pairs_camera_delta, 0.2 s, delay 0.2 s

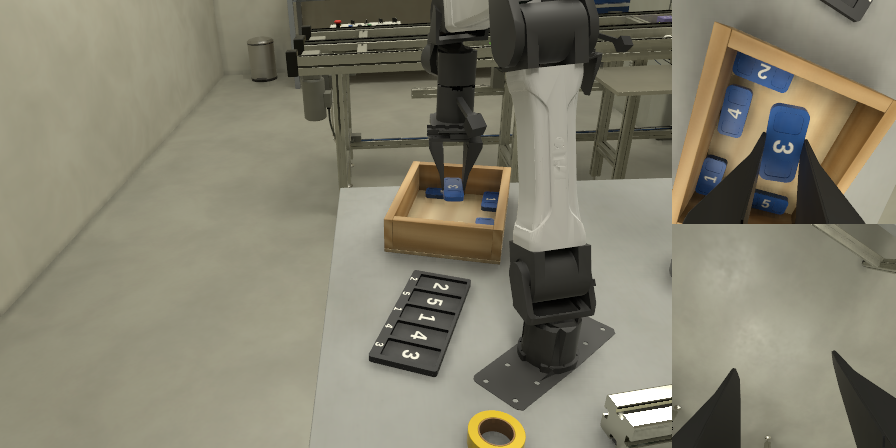R 500 -271 1178, 4 88 48, -80 32 -51, 75. L 184 -65 889, 4 91 42, -99 -2 13, 29. Camera 1329, -6 -88 -47

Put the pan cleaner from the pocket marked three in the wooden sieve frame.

R: position x=+0 y=+0 z=+0 | L: position x=+12 y=-17 z=+34 rotation rx=+1.6 ry=+8.9 rz=+5.5 grip=-3
